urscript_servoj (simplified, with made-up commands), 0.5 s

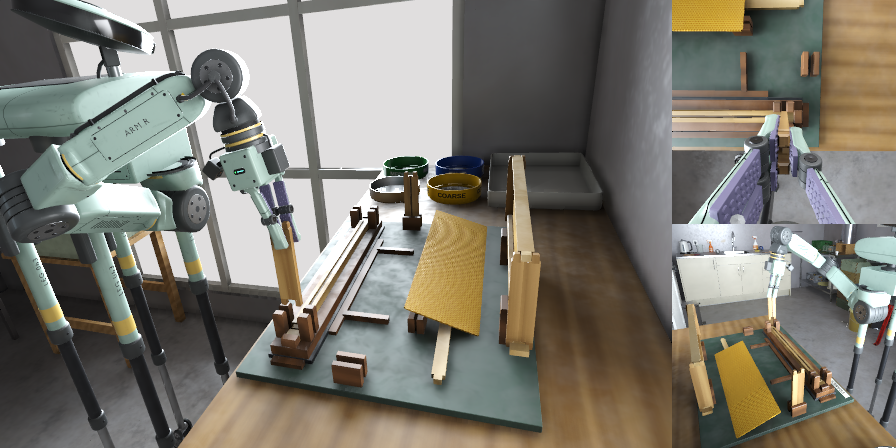R joints 91 111 -59 102 114 -103 22, 611 -233 226, 21 0 -98, -1 -100 0, 8. Torso joints 604. Base. Camera 913 -787 514, -32 85 -41, 94 31 -10
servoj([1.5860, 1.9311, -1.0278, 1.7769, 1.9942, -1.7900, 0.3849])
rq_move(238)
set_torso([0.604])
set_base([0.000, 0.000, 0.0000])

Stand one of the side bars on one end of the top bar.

servoj([1.6019, 1.9049, -1.0608, 1.8315, 1.9723, -1.7470, 0.3977])
rq_move(255)
set_base([0.000, 0.000, 0.0001])
